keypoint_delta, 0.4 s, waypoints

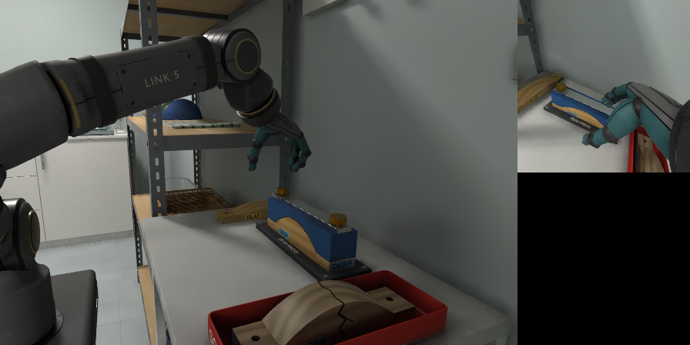R 27 104 578, -16 89 43, 94 1 35, 64, tips 12 1 104, 18 78 105, 3 78 106. Base. Camera 1118, 0 20 98, 100 -1 0

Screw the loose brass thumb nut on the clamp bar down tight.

R488495495486491507491491519t500500500i500500500m500500500 B500500500
